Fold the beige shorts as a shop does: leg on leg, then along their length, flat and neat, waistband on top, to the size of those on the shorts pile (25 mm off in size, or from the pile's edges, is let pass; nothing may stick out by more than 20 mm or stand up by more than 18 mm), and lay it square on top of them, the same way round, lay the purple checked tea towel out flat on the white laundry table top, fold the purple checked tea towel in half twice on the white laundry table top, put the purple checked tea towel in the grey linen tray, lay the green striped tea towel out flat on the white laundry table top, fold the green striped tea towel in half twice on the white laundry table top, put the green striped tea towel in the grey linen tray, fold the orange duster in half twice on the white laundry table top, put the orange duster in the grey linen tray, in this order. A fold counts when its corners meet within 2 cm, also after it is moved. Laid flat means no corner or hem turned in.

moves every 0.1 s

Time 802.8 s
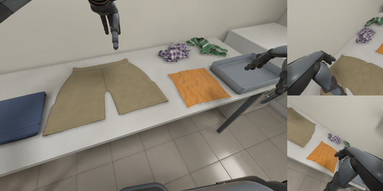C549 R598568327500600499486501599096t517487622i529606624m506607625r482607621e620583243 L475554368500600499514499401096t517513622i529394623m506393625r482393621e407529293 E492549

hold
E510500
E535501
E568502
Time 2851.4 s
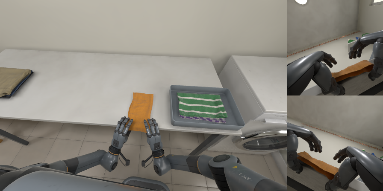C552 R504666326469509595501401510072t516503624i528591625m506591625r483591621e566615264 L482665328546509588500599490072t517498624i528409625m506409625r483409621e414616259 E509552

R500497496t500501500m500498500r500499500 L500497496t500498500i500502500m500502500r500502500
R500497495500499500500t500501500m500499500r500495500 L500497496t500496500i500502500m500501500
R500497496t500506500i500496500m500497500r501493500 L499497496t500492500i500504500m500502500r501506500
R500497496t501500500i500499500m500499500r500497500 L499496495t501486500i500506500m500503499
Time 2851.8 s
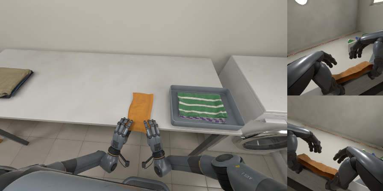C552 R504665325468509594501401510067t516504624i527587625m506589625r484586621e569615264 L481664327546510588499599489069t516497624i527412625m506410625r484413621e412616258 E509552

R499496495t500505500i500497500m500498500r500497500 L500495495t501488501m500503500
R499494495t501512500i500495500m500497500r500497500 L500494496t501487500i500504500r500501500
R500494496i500494500 L500494498500500500500t500492500m500503500r500503500
R500495499499500500500t500510500i500497500 L500494499t500501499i500498500m500502500r500499500
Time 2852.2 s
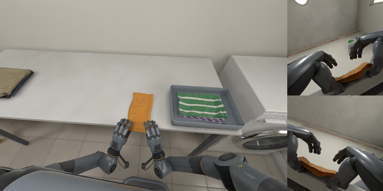C552 R504663323468510594501401511060t517508624i527582625m506586625r484583621e571614264 L481662325546510588499599489062t517494624i527417625m506414624r484416621e410615257 E509552

R500496500i500498500m500497500r500496500 L500494499499500500500t500502499i500498500r500499500
R500495500t499501500i500503500m500499500r500503500 L500495498t500495500i500503500r500504500
R500496500500500500500r500503500 L500497498t500489500i500506500m500501500
Rm500501500 Lt500489501i499507500m500502500r501506500
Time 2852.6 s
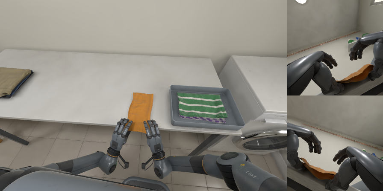C552 R504662323468511594501401512064t517504624i527584625m506585625r484584621e573613265 L481661325546511588500599488059t517492623i527419625m506415624r484419621e409614256 E509552

Rt500506500 Lt500500501i500496500m500500501r500496500
R501499499t500507500 Lt500503500m500499500
Rt500508500 Lt500505500m500499500
Rt500509500 Lt499504499i500498500
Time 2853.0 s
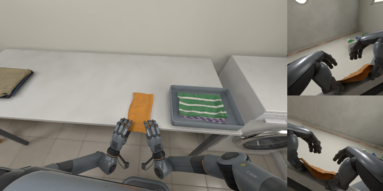C552 R504662323468511594501401512065t517503624i527585625m506585625r484585621e573613265 L481661325546511588499599488060t517491624i527415625m506415625r484415621e408614256 E509552

Rt499510500
Rt499511499
R500499498500501500500t499512499 L500499500500501500500
R500499496t500506500r500498500 L501499499t500499500r500502500
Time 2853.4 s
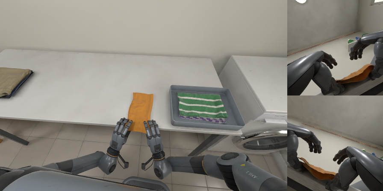C552 R504662322469511594501401512064t516504623i527585625m506585625r484585621e573613265 L481661325547511588499599488062t516494623i527415625m506415625r484415621e408614256 E509552

R500498496t500508501i500497500m500498500r501494500 L501498499500500501500t500494500i500502500m500501500r501506500
R501498498t501510501i499493500m500495500r501493500 Lt501490500i500505500m500503500
R501499500499500500500t501510500i499491500m500494500r501494500 L500499500499500500500t501485500i499507500m500504500
R499499500t500501500i500499500m500498500r500501500 L499499500t500499500i500501500m500502500r500499500
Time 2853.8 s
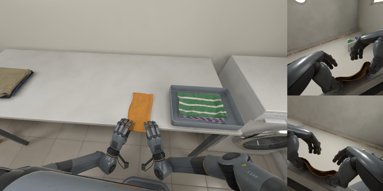C552 R504661322469511594501401512048t517515624i526579625m506581625r485578621e574613265 L482660325547512588499599487051t517485623i527419625m506417625r484420621e407613256 E509552

R499499500 L499498500i500499500m500502500
R500499500i500503500m500501500 Li500499500r500499500
R500499500499500500500m500499500r500501500 L500499500
R500499500t500500499m500499500r500498500 L500499500499500500500t500500501r500501500
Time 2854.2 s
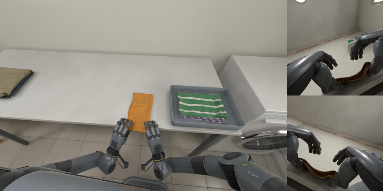C552 R504661322469512594502401514051t517513624i527581625m506581625r484581621e574613265 L481660325547512588499599487052t517488623i527419625m506419625r484419621e407613256 E509552

R500499501i500499500r500499500 Lt500495500i500502500m500501500r500505500
L500499500t500499500i500501500r500501500
R500499500
Rt500500501 Lr500498500
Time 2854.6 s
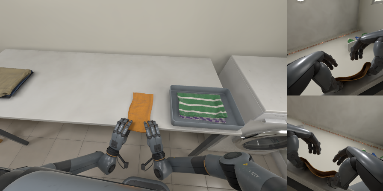C552 R504660322469512594502401514050t517514623i527580625m506580625r484580621e575613265 L481659325547513587499599486050t517486624i527420625m506420625r485421621e406613256 E509552

hold
hold
Rt500503500i500499500m500499500r500496500 Lt500498500i500501500m500501500r500504500
R500501500t500507499i500496499m500498499r501494500 L500501500t500493500i500504500m500502500r500506500
Rt500501500i500499500m500499500r500497500 Lt500496500m500504500r500503500
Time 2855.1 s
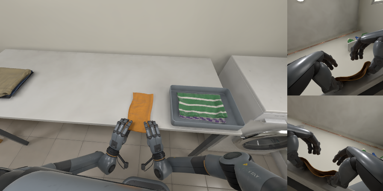C552 R504661322469512594502401514045t517517623i526578624m506579624r485576621e575613265 L481660325547513587499599486046t517484624i526422625m506421625r485424621e406613256 E509552

R500501499t500505500i500497500m500498500r500496500 L501501500t500495500m500502500r500503500
R501502499t501510499i500494500m500496500r500497500 L501501500t500489498i500506499m500504499r500503500
R500502500500499499500 L501501500t501489498i500506499m500504499r500504500
R500501500t500502500i500497500m500496500r500497500 L501501500t501485497i499509498m500506499r500504500
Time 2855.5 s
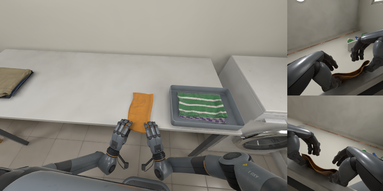C552 R504661322468513594501401513032t518526623i526572624m506576624r485572621e574613265 L482660325547513588499599486030t517474622i526428624m506425624r485428621e407613256 E509552

R500501500t499501500i500496500m500495500r500496500 L501502500r500504500
R500502499t499499501i500496500 Lt500491498i499507499m500505499r500504500
R500502500499500500500t499502500m500495500r500495500 L500501499t499506503i500500502m500502501r500504500
R500501500t500503500i500496500m500495500 L499502500t499506503i500500502m500503501r500503500
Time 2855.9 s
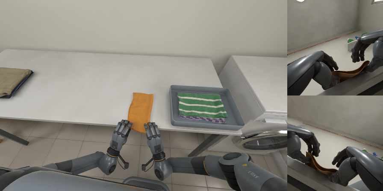C552 R504662322468513594501401514027t517525623i525568624m506570624r486568621e574613265 L482661325547513588499599486020t517468622i525434624m506430624r486432621e407613256 E509552

R500501500t500504500i500496500m500495500r500495500 L499502500t499505502i500501501m500503501r500505500
R500502500i500496500m500495500 L500501500t500499500i500504500m500504500
Rt500503500i500496500m500495500r500495500 L500502500t500497500i500505500m500505500r500505500
R500501500t500503500i500496500m500495500 L500502500499500500500i500504500m500504500
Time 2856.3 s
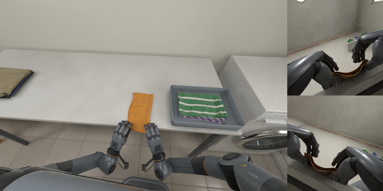C552 R504663322468514594501401514018t517529623i525564624m506564624r486563621e574613265 L481662325547513587499599486017t517470623i525437625m506435624r486437621e408614256 E509552

R500502500t500504500i500496500m500495500r500495500 L500502500t500497500i500505500m500504500r500505500
R500502500499500500500i500496500m500495500 L500502499t500497500m500505500
R500502500t500504500i500496500m500495500r500495500 L500502499i500505500r500505500
Rt500504500i500496500m500495500r500495500 Lt500497500i500505500m500505500r500506500
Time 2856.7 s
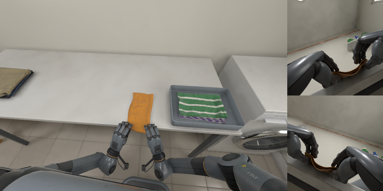C552 R504664322468514594501401515009t517533623i525559625m506558625r486558621e574614264 L481663325547514587499599485009t517466623i524442625m506440624r486442621e408614256 E509552

R500501500t500504500i500495500m500495500r500495500 L500501500t500497500i500505500m500505500
R500501500t500504500i500495500m500495500r500495500 L500501500t500497500i499505500m500505500r501506500
R500501500t500504500i500495500m500495500r500495500 L500501500499500500500t500497500i499505500m500505500r501506500
Rt499505500i500495500m500495500r500495500 Lt500497500i499506499m500505500r501506500
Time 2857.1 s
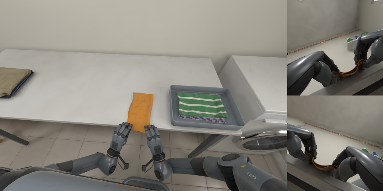C552 R504664322468514594501401515000t517537624i524554625m506552625r487552621e573614264 L481663325547514587499599484001t517464623i524447625m506446625r487450621e408614256 E509552

Rt499505500i500495500m500495500r500495500 Lt500496500m500505500
Rt499506500i499494499m500495500 Lt500495500m500505500
Rt500507499 Lt500498499i500503499m500501499
Rt500509497i500494498m500496498 Lt501490497i499508497m500503498
Rt501517494i499490496m500493496 Lt501487496i499510497m500504498
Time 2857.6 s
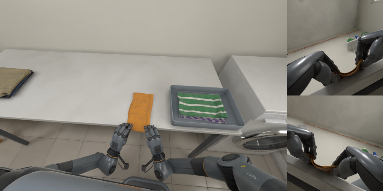C552 R504664321468514594501401515000t517537625i524552625m506550626r487548621e573614264 L481663325547514587499599484000t517464624i524448625m506448625r487453621e408614256 E509552

Rt502523491i499486494m500492495 L500501501t501489497i499509497
Rt502524491
Lt501488497
Rm500491496 Lt501486496i499510497m500504498
Lt501484495i499511496
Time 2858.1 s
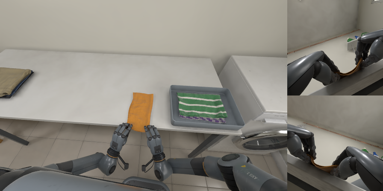C552 R504664322468514594501401515000t517538624i524552625m506550626r487547621e573614264 L481663325547514587499599484000t517463624i524448625m506449625r487453621e408614256 E509552

Lt502482494i499513495m500505497
L500501502t502480493i499514495m500506497
Lt502479492i499515494
hold
Lm500507497
Lt502478492
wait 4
R500495501497500501500 L499496501497500501500
R500489500493500501500 L499489500494499501500
R500484500490500501500 L500483499491499501500t502480493i499513495m500506497
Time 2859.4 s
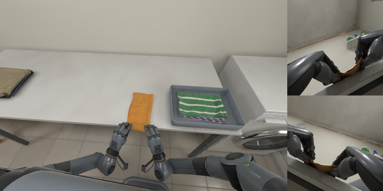C552 R504662321468519593501402521000t517538624i524552625m506550626r487547621e577612265 L481661324546519587498598480000t517464624i524448625m506450625r487453621e405612255 E509552

R501480499488501502500t502517494i499489496m500493496 L500479499488500501500t501486496i499510497m500504498
R501479500487500502500t501513496i499492497m500495497 L500479500487500501500t501487496
R500481503487500501500 L500481503487500501500i499509497
R500484506487500501500 L500484506487500501500t501488496
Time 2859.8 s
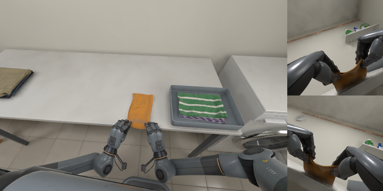C552 R504654322468536588503408539000t517538625i524552625m506550626r487547621e588606267 L481653325545536581496592461000t517464624i524448625m506450625r487453621e395604252 E509552

R501484507487500501500e517484506 L500484507487500501500
R501485508487500501500 L500485508487500500500
R501485508487500502500 L501485509487500500500
R501485508487500502500 L501486509487500501500
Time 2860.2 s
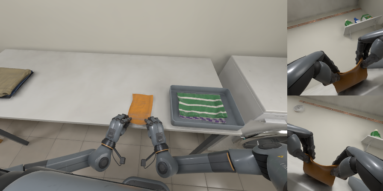C552 R505648325467553578505418558000t517538624i524552625m506550626r487547621e596599269 L481647328545553572495582443000t516464624i524449625m506450625r487453621e389597251 E509552

R501485509487500501500 L500485509487499501500
R501485509487500501500 L500485509487499501500
R500485509487500501500 L500485509487500501500
R500484510487500501500e510484506 L500485510487500501500
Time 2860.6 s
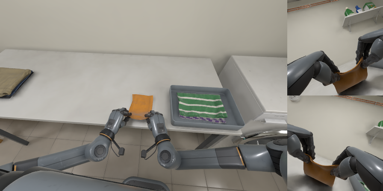C552 R505642329466567566506432573000t517538624i524552625m506550626r487547621e602593269 L482641331544567559494568427000t516464624i524449625m506450625r487453621e385592250 E509552

R501485510487500501500e509483507 L501485511487499501500
R501485511487500501500e508484506 L501486512487499501500
R501486511487500501500e507485506 L501486512486500501500
R502486511487500501500e506484507 L501486511486500501500
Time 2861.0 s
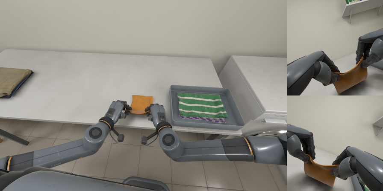C552 R505636333465579551507448585000t517538624i524552625m506550626r487547621e605586272 L482635336543579544493552415000t516464624i524449625m506450625r487453621e383589253 E509552

R501486511487500501500 L501486511487499501500t502485496i499510497
R501485510486500501500 L500486510486499501500t501487496i499508497
R500486508486500501500 L499487508486500502500t502485496i499509497
R500486506487500501500 L500487506486500502500t502486496
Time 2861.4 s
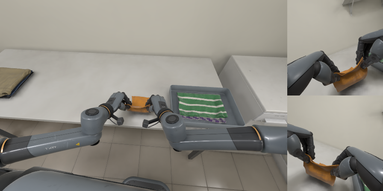C552 R506630337463587533508468594000t517538624i524552625m506550626r487547621e607578276 L482629339542587527492533406000t516465625i524449625m506450625r487453621e381580264 E509552

R500486504487500501500 L500486505486499501500
R501486503486500501500e501476510 L500486503486499501500
R500487502486500501500 L500487502487500501500t501487496
R500487501487500501500i499491497m500494497 L500488501486500501500t502486496
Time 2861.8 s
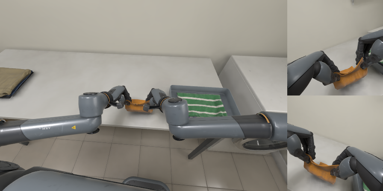C552 R506625337462591517508485599000t517538624i524552625m506550626r487547621e608569279 L482624340540591511491515402000t516464625i524449625m506450625r487453621e380570273 E509552

R500488500486500501500 L499488501486499501500t502487496
R500488500486500501500 L500488501486500501500
R501488500487500500500t501514496 L500488500486500501500t502485495
R501487500487500500500t501513496 L500487499486500501500t502486496
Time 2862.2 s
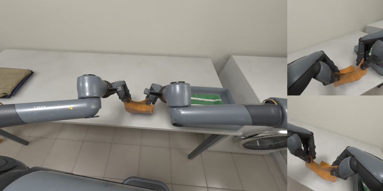C552 R506619337460592496508508599000t517538625i524552625m506550626r487547621e608560282 L482618340538592489491492401000t516464625i524449625m506450625r487453621e381561279 E509552

R500487499486500501500 L500487499486500501500t502487496
R500487499486501501500t501514496 L500487499486500501500t502485496e504484512
R500487498486500501500t501513496e496480506 L500487498486500501500t502487496
R500485496486500501500 L499485496486500501500t502486496
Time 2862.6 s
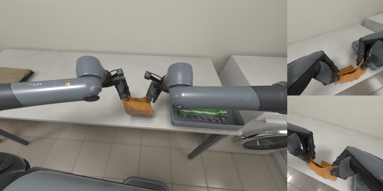C552 R506613336459588477508529595000t517538625i524552625m506550626r487547621e607552285 L482612339537588470492471405000t516464625i524449625m506450625r487453621e383554284 E509552

R499483495486500501500t501515495i499490496 L499484494486500501500t502484495i499510496
R499483490486500501500t501513496i499492497 L499483489486500501500t502487496i499509497
R499482485487500501500 L500482485487500501500
R499482482487500501500t501514496i499491497 L499482482488500501500
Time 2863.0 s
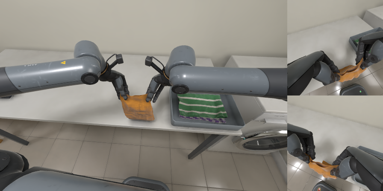C552 R505606331457581459507548587000t517538625i524552625m506550626r487547621e606546286 L482605333536581453492452413000t516464625i524449625m506450625r487453621e384551286 E509552

R499483480488500501500t501513496 L499483481488500501500t502485495i499510496
R498486481491500500500t501514495i499490496 L499486482491500501500t502483494i499511495m500505497
R498490483494499500500t502516494i499489496m500493497 L499489484494500501500t502481493i499512495m500506497
R499493487496499500500t501513496i499491497m500494497 L499493487496500501500t502487496i499509497m500504498
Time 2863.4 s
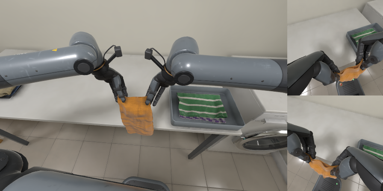C552 R504599322457574448507560580000t517538624i524552625m506550626r487547621e606544285 L481599325535574442493441420000t516463624i524448625m506450625r487453621e383547285 E509552

R500495491497500500500 L499495490497500500500t502488496
R500498495t501513496
L500500499
hold
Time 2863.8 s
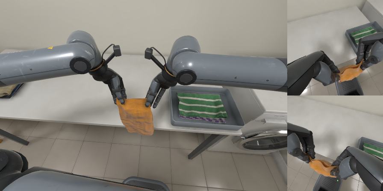C552 R504598320457573447507562578000t517538625i524552625m506550626r487547621e607543285 L481597323535572440493439421000t516464624i524449625m506450625r487453621e383546284 E509552

L500500500
hold
hold
hold
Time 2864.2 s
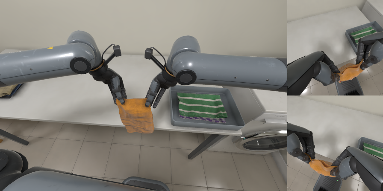C552 R504598320457572447507562578000t517538625i524552625m506550626r487547621e607543285 L481597323535572440493438421000t516464624i524449625m506450625r487453621e383546284 E509552

L501499499
hold
hold
hold
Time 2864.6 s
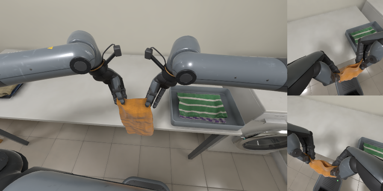C552 R504598320457572446507562578000t517538625i524552625m506550626r487547621e607543285 L481597322535572440493438421000t516464624i524449625m506450625r487453621e383546284 E509552

hold
hold
hold
hold
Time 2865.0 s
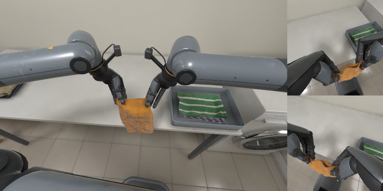C552 R504598320457572447507562578000t517538625i524552625m506550626r487547621e607543285 L481597322535572440493438421000t516464624i524449625m506450625r487453621e383546284 E509552

R500504500 L500505500
R500509500 L499510500
R500514501 L499514501
R500517501 L500517502
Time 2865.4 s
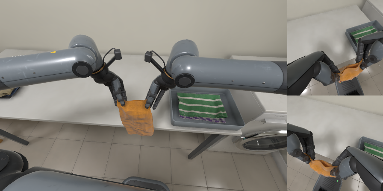C552 R504602320457572446507562578000t517538625i524552625m506550626r487547621e606545285 L481601323535572440493438421000t516464624i524449625m506450625r487453621e383547285 E509552

R500516503502500500500 L500517504501500500500
R501514505504500500500 L500515505503500500500
R501512509505500500500e499502501 L501512510506500500500
R501510514507500500500 L501510514507500500500
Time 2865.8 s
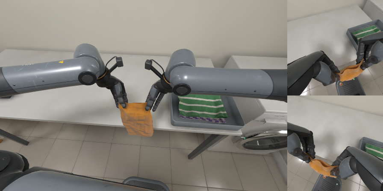C552 R504608323457575450506558581000t517538625i524552625m506550626r487547621e606547285 L481608326534575444493442419000t516464624i524449625m506450625r487453621e383551285 E509552

R502507517508500499500 L501507516508500500500
R502505516508500499500 L501505516509500500500
R501503516509501499500 L501503517509500499500
R501502517510501500500 L501501517510500499500
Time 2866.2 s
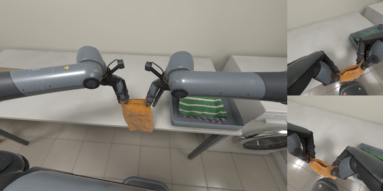C552 R505611330458581460507547588000t517538625i524552625m506550626r487547621e606549286 L482610333535581453493453412000t516464624i524449625m506450625r487453621e384553286 E509552

R501501517510500500500 L502501517510500499500
R502501517510500499500 L502502517510500499500
R502502517510500499500 L501502517509500499500
R501503517510500499500 L501502517510500499500
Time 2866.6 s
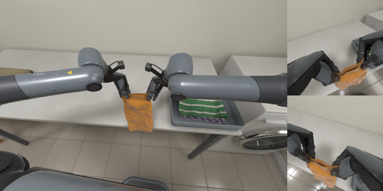C552 R506612339459587473508533594000t516538625i524552625m506550626r487547621e605551286 L482611341536587466492466406000t516464624i524449625m506450625r487453621e384556286 E509552

R501503517509500499500 L501503516510499499500
R502503517509500500500 L501504516510499499500t502486496i499509497
R501504516510500500500 L501504516510500500500t502487496i499508497
R501505516510501499500e497506502 L501504516510500500500
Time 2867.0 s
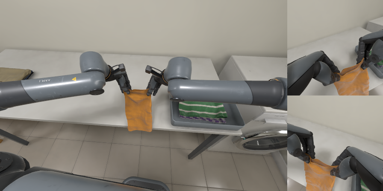C552 R506614347460590485508519598000t516538625i524552625m506550626r487547621e605554286 L483613349537591479492481402000t516465624i524450625m506450625r487453621e385559287 E509552

R501504516509501499500 L501505517508500499500
R502504516507500500500 L501505516507500499500
R502505515506500500500 L501505515506500500500
R501505513505500500500 L501504513505500500500
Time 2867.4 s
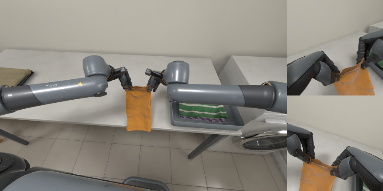C552 R507616354461592496508508599000t516538625i524551625m506550626r487547621e604557287 L484615357538592489492492401000t516465624i524450625m506450625r487453621e386564288 E509552

R501503509504500500500 L501503509504500499500
R501502506503500500500 L501502506503500499500
R500501503 L500501503
hold
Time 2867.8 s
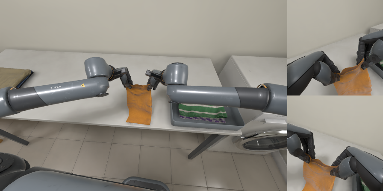C552 R507617357461592500508504600000t516538625i524551625m506550626r487547621e603559287 L484616360539592493491496400000t516465624i524450625m506450625r487453621e387566288 E509552

hold
hold
hold
hold
